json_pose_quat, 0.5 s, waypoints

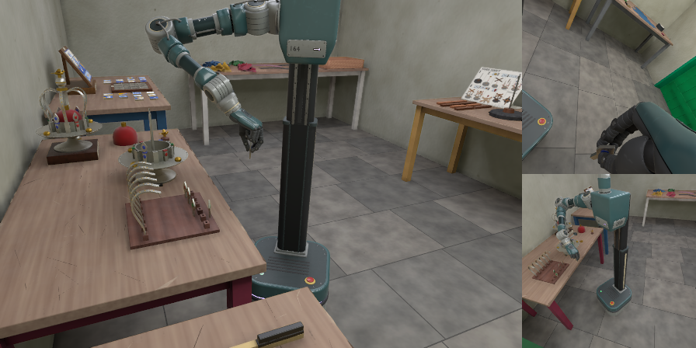R 300 -133 913, 1 1 -100, -9 100 1, 0, tips 15 39 124, 24 53 125, 6 54 125, -10 43 56, -22 42 51. Base. Camera 1393 114 1308, -90 -17 -40, -20 98 3
{"arm": {"position": [0.300, -0.133, 0.913], "rotation": [0.003, -0.047, 0.999, 0.004], "gripper": 0.000, "thumb": [0.015, 0.039, 0.124], "index": [0.024, 0.053, 0.125], "middle": [0.006, 0.054, 0.125], "ring": [-0.010, 0.043, 0.056], "little": [-0.022, 0.042, 0.051]}, "base": [0.000, 0.000, 0.000]}

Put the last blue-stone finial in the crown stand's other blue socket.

{"arm": {"position": [0.229, -0.241, 0.937], "rotation": [0.003, 0.222, 0.975, 0.013], "thumb": [0.016, 0.055, 0.118], "index": [0.022, 0.044, 0.122], "middle": [0.005, 0.046, 0.121], "ring": [-0.011, 0.042, 0.056], "little": [-0.021, 0.042, 0.051]}}
